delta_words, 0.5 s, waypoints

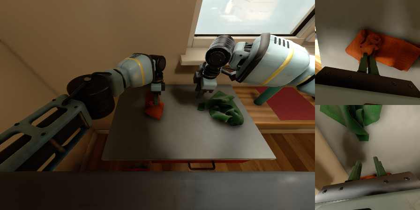R 193 368 361, 1 99 13, -9 13 -99, 36. L -7 468 383, 0 94 -35, -1 35 94, 5. Base. Head 0 52. Camera 654, 0 79 62, 100 0 0

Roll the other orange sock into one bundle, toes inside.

R down 1 L right 0 tipaway 0 open 44 B500500500 E500500
